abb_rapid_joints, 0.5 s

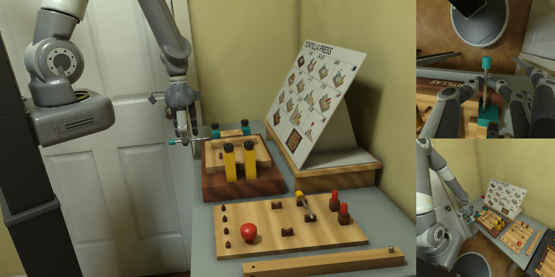R joints -6 24 -11 139 -9 24 -63, 381 -48 83, -8 -9 -99, 55 82 -12, 2, tips 0 -14 176, 30 94 176, 0 11 178, -30 95 176. Torso joints 861. Base. Camera -100 -926 461, 51 78 -36, 81 -58 -11
MoveAbsJ [-6.1,24.5,-10.6,139.2,-8.9,24.4,-63.4], vmax, fine, tool0;
g_MoveTo 2.0;
Set_thumb [0.0,-14.1,175.7];
Set_index [30.3,94.3,176.1];
Set_middle [0.0,11.2,177.8];
Set_ring [-30.3,95.5,176.4];
Set_torso [860.5];
Set_base [0.0,0.0,0.0];

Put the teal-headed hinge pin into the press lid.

MoveAbsJ [-3.3,26.3,-10.1,135.3,-9.5,26.6,-66.2], vmax, fine, tool0;
g_MoveTo 0.2;
Set_thumb [0.0,-3.0,170.9];
Set_index [30.3,94.3,176.8];
Set_middle [0.0,-5.5,170.3];
Set_ring [-30.3,95.1,176.6];
Set_base [0.1,0.0,0.0];
